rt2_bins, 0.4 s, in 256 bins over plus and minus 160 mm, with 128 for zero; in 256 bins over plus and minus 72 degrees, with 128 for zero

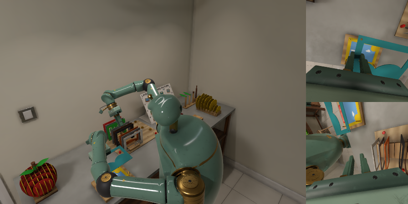R 359 -407 268, -34 44 -83, 47 -68 -56, 18. L 472 -154 167, 8 -15 -99, -80 -59 3, 17. Base. Camera 258 685 952, -10 -89 -44, -99 13 -2

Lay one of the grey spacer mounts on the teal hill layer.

0 106 98 114 107 111 132 212 143 150 82 141 135 128 255 128 128 128
